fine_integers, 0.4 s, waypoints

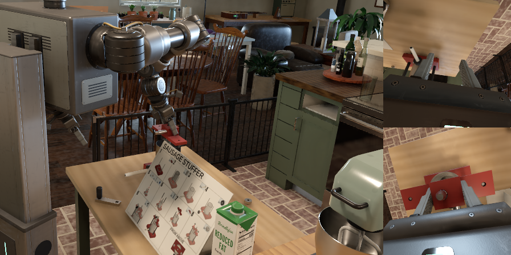R 524 -94 232, 38 -18 -91, -41 -91 1, 56. L 298 185 175, 43 -25 -87, 50 87 0, 56. Base. Camera -752 -1031 852, 78 51 -36, 57 -82 7
52437,-9411,23245,29083,-6255,6323,5567,29812,18547,17481,6793,25403,-1871,5553,0,0,0

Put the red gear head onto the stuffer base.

52385,-9380,21767,29173,-6322,6387,4580,29775,18530,17499,6793,25399,-1869,5553,0,0,0
